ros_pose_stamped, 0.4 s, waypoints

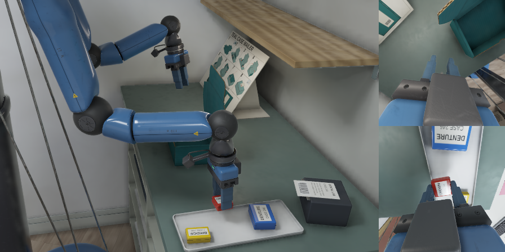R 498 -366 70, 9 0 -100, 7 -100 0, 44. L 529 239 162, 19 -19 -96, -74 -67 -2, 30. Base. Camera 159 -1195 735, 24 86 -45, 97 -25 5
right_pose: {position: {x: 0.4980, y: -0.3658, z: 0.0697}, orientation: {x: -0.998, y: -0.034, z: -0.046, w: 0.000}}
right_gripper: {position: 0.0441}
left_pose: {position: {x: 0.5286, y: 0.2387, z: 0.1621}, orientation: {x: 0.906, y: -0.401, z: 0.128, w: 0.047}}
left_gripper: {position: 0.0300}
base: {forward: 0.0000, left: 0.0000, turn_left: 0.000}

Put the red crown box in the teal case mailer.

right_pose: {position: {x: 0.4770, y: -0.2136, z: 0.1101}, orientation: {x: -0.999, y: -0.008, z: -0.046, w: 0.003}}
right_gripper: {position: 0.0392}
left_pose: {position: {x: 0.5282, y: 0.2392, z: 0.1622}, orientation: {x: 0.906, y: -0.401, z: 0.128, w: 0.047}}
base: {forward: -0.0001, left: -0.0001, turn_left: 0.000}
